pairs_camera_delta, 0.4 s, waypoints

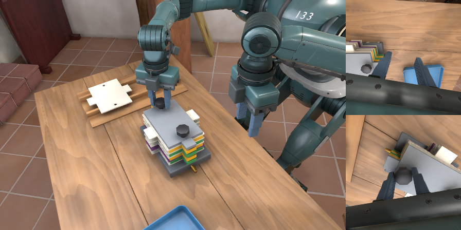R -36 -37 833, 6 72 69, 93 21 -29, 35. L 164 16 624, 7 73 68, 27 64 -72, 49. Base. Camera 671, -7 -73 -68

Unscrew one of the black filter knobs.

R: position x=-1 y=-1 z=-1 rotation rx=+0.0 ry=+0.2 rz=+0.2 grip=+15 | base forward=+0 left=+0 turn_left=+0.0
